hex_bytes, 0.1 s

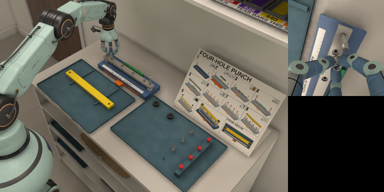R -175 1013 1275, 1 100 0, 81 0 59, 8, tips 0 -11 146, 11 6 146, -11 6 146. Base. Camera 1125, 0 73 69, 100 0 0

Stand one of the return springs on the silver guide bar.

800800800800800800FFF800800800800800800800800800800800800
